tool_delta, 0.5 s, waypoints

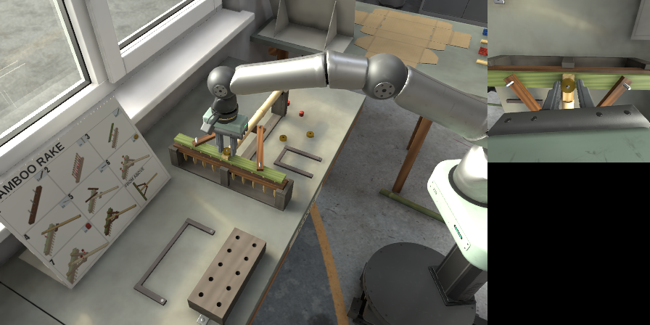R -48 746 771, 1 100 0, -93 1 38, 28. Camera 878, 0 72 69, 100 0 0

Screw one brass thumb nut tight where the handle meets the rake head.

R500498501499500500472
